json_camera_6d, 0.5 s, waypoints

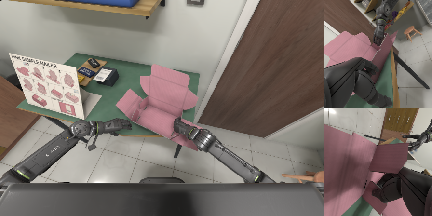R 100 79 689, 12 -41 90, -99 5 15, 0, tips 13 34 104, 14 45 104, 3 42 105, -11 40 101, -23 39 92. L -201 122 653, 23 39 89, -90 44 4, 66, tips 12 -1 104, 17 -78 105, 3 -79 105, -11 -79 102, -23 -80 90. Base. Head 0 56. Camera 1437, 0 -56 -83
{"right": {"position": [0.100, 0.079, 0.689], "rotation": [0.105, 0.910, 0.401, -0.987, 0.046, 0.154], "gripper": 0.000, "thumb": [0.013, 0.034, 0.104], "index": [0.014, 0.045, 0.104], "middle": [0.003, 0.042, 0.105], "ring": [-0.011, 0.040, 0.101], "little": [-0.023, 0.039, 0.092]}, "left": {"position": [-0.201, 0.122, 0.653], "rotation": [0.377, 0.807, -0.455, -0.897, 0.441, 0.038], "gripper": 0.066, "thumb": [0.012, -0.001, 0.104], "index": [0.017, -0.078, 0.105], "middle": [0.003, -0.079, 0.105], "ring": [-0.011, -0.079, 0.102], "little": [-0.023, -0.080, 0.090]}, "base": [0.000, 0.000, 0.000], "head": [0.001, 0.980]}

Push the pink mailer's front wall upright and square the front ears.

{"right": {"position": [0.100, 0.079, 0.689], "rotation": [0.104, 0.910, 0.402, -0.987, 0.045, 0.153], "gripper": 0.000, "thumb": [0.013, 0.057, 0.093], "index": [0.017, 0.037, 0.102], "middle": [0.004, 0.033, 0.099], "ring": [-0.010, 0.037, 0.100], "little": [-0.023, 0.039, 0.092]}, "left": {"position": [-0.238, 0.103, 0.662], "rotation": [0.390, 0.808, -0.441, -0.896, 0.443, 0.020], "gripper": 0.065, "thumb": [0.012, 0.000, 0.104], "index": [0.017, -0.078, 0.105], "middle": [0.003, -0.079, 0.105], "ring": [-0.011, -0.080, 0.102], "little": [-0.023, -0.080, 0.090]}, "base": [0.000, 0.000, 0.000], "head": [0.000, 0.980]}
